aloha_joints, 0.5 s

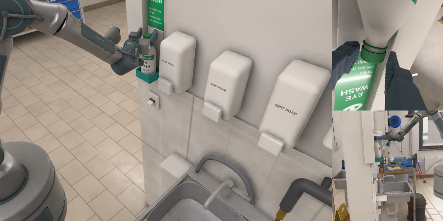R joints -79 23 112 -54 -60 36, -9 690 1522, -55 83 1, -84 -55 0, 49. Torso joints 469. Camera 748 12 1950, -51 57 -64, 73 68 2
[-1.373, 0.396, 1.946, -0.950, -1.045, 0.622, 0.55, 0.469]

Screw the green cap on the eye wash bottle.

[-1.361, 0.406, 1.928, -0.967, -1.049, 0.636, 0.10, 0.469]
